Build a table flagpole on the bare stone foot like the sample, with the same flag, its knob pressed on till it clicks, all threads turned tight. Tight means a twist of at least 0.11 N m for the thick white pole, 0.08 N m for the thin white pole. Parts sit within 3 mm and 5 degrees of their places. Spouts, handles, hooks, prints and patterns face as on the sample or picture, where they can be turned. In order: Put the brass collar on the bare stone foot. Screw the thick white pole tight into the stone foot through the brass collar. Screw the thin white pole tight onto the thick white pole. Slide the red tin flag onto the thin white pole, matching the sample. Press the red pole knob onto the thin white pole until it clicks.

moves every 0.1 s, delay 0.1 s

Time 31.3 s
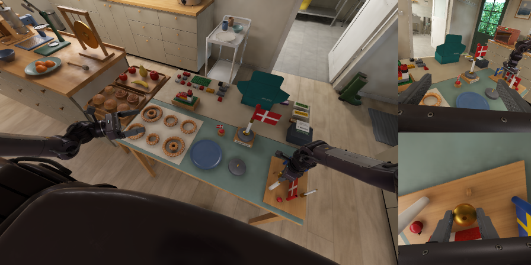C556 R607700317501600500552499586039e609574265 L438630353591513540541488410110e376555281

R472481508500473500500e495487511
R461491511500472500500
R456498513500472500500
R452502513500472500500
R452503513500472500500
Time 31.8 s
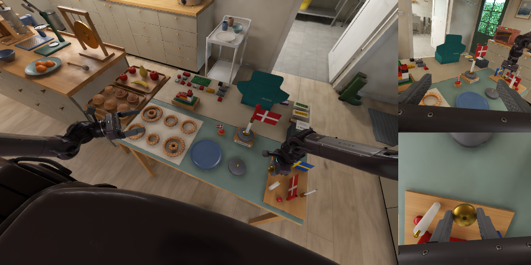C556 R584694324501600500496500600039e602571274 L438630353591513540541488410110e376555281

R452504514500472500500
R453504514500473501500
R455505512500474501500
R460506510500477500500
R469506508500482500500
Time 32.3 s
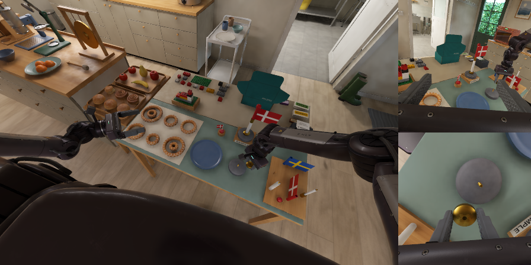C556 R559697331500600500448500585039e583573285 L438630353591513540541488410110e377555281

R479506506501487500500
R489505502501493500500
R497503499500498500500
R500501499
hold
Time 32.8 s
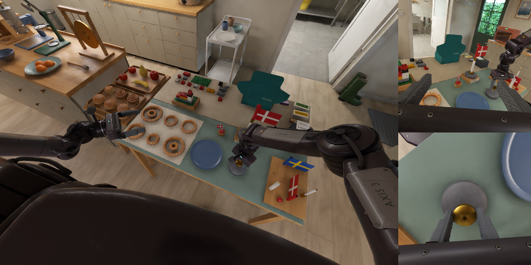C556 R553700333500600500438500578039e577576287 L438630353591513540541488410110e377555281

hold
hold
R501500498
R501501497
R501503497
R501504497
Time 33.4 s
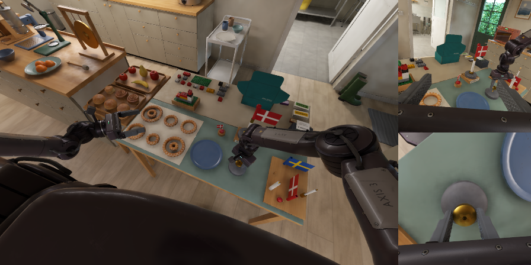C556 R553701333500600500438500578039e576576287 L438630353591513540541488410110e377555281

R501504498
R501504499
R501503499
hold
R500499498
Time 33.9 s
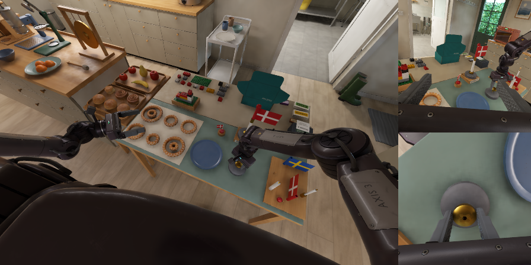C556 R553703333500600500438500578039e575578286 L438630353591513540541488410110e377555281

hold
hold
R501502499
R501506499
R500509498
